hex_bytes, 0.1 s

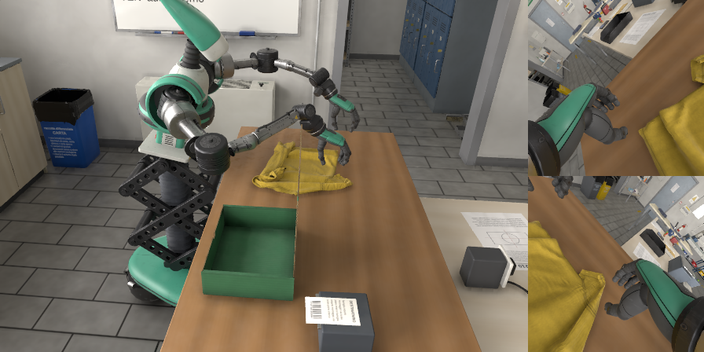R 238 683 1318, 6 100 1, 98 -6 18, 45, tips 14 17 124, 21 77 125, 4 77 125, -13 77 122, -28 79 110. L 322 680 1592, 6 100 -2, -94 6 33, 45, tips 15 -17 124, 21 -76 126, 4 -77 126, -13 -77 122, -28 -79 110. Base. Camera 1597, 0 49 87, 100 -1 0

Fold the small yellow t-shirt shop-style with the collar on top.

7FC8B483D7F17F48C786180B7F18008008008008008008008008008007FF80F80078F82B81B8087FA7708518008008008017EF8008008008007FF7F0800800800800800800800
